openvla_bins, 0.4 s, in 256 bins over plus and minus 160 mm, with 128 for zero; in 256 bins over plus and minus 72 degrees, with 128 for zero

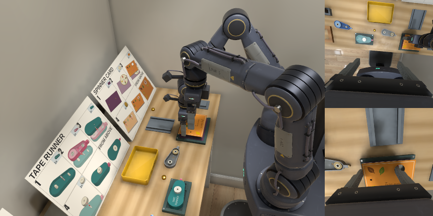R 108 82 1327, 5 77 63, 25 -62 74, 93. L 107 20 964, 5 77 63, 25 -62 74, 110. Base. Camera 955, -5 -77 -63

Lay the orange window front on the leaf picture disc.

131 131 129 128 128 128 205 128 128 128 128 128 128 255 128 128 128
